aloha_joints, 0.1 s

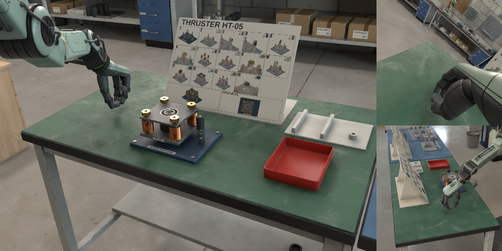R joints -42 31 45 -20 -43 33, 613 434 40, 0 0 -100, 95 33 0, 21, tips 20 36 148, 31 77 150, 8 76 149, -13 51 67. Torso joints 824. Base. Camera -23 -589 565, 60 64 -47, 71 -71 -5
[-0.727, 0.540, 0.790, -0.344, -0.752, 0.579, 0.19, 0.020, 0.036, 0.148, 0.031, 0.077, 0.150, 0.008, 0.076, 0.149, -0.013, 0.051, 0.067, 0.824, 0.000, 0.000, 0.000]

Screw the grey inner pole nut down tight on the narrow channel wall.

[-0.723, 0.557, 0.754, -0.346, -0.733, 0.583, 0.06, 0.021, 0.044, 0.146, 0.031, 0.073, 0.149, 0.008, 0.073, 0.148, -0.013, 0.051, 0.067, 0.824, -0.001, 0.000, 0.000]
